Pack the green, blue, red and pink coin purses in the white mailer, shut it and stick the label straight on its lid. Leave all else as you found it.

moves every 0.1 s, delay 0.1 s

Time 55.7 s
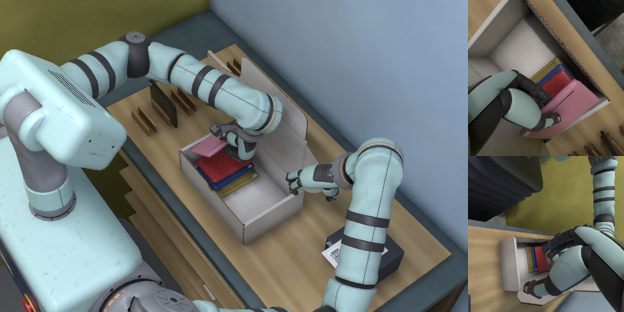C553 R538772433505596527404497527051t513508605i518572606m503571605e539770362 L497800484447554565462416539008t513473604i519454605m503453605e450752502

L504502493500505503500
hold
hold
hold
hold
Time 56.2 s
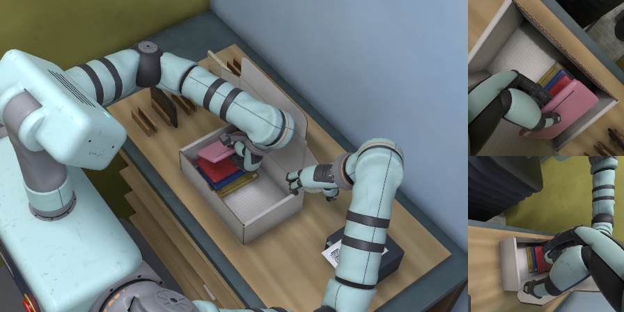C553 R537771432505596527404497527051t513508605i518572606m503571605e539770362 L500802481449550570471414541008t513473604i519454605m503453605e455753497

hold
L498499501
hold
hold
hold
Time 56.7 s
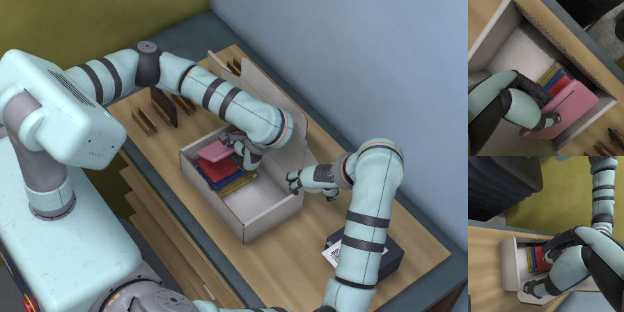C553 R538771432505596527404497527051t513508605i518572606m503571605e539770362 L500802481449550570471414541008t513473604i519454605m503453605e454753498

L501506498501500500500
L502515496
L502519496
L502519497
L501515498
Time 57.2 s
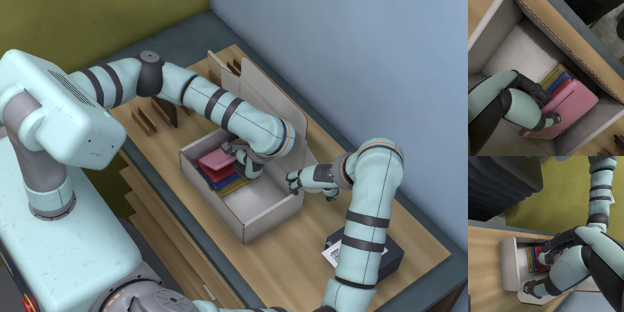C553 R538771432505596527404497527051t513508605i518572606m503571605e539770362 L501810480449550570471413540008t513473604i519454605m503453605e455759494

L499509499
L498504500
L499500500
hold
hold
L499499499t501493498i499505498m500503499
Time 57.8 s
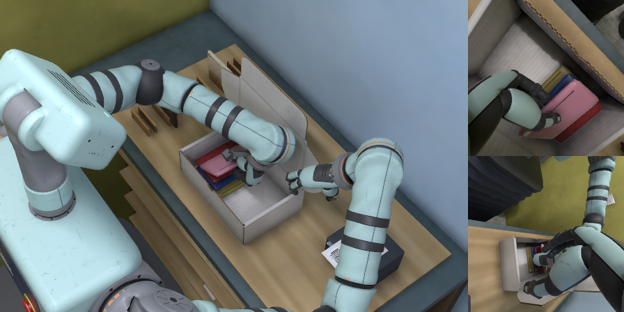C553 R537771432505596527404497527051t513508605i518572606m503571605e539770362 L501813480449550570471413540008t513473604i519454605m503453605e455762493

L499501499t500499500i500501500m500501500
L500502498t500501500i500499500m500499500
L501502497t500502500i500498500m500498500
L502502494t500502500i500498500m500497500
L504502492499500499500t500502500i500497500m500497500
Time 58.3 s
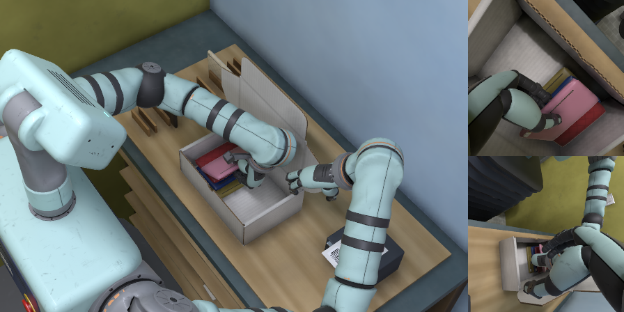C553 R537771432505596527404497527051t513508605i518572606m503571605e539770362 L502814479449550570471413540012t513475605i519452606m503451606e455762492

L505500491497500498500t500507500i500490500m500490500
L505498490495501496500t500512500i500485500m500486500e500508495
L503492492492502494500t500516500i499482500m500483500e494507503
L499483497490503493500t500513500i499485500m500486500e489501512
L492473506489506493500t500507500e482495521
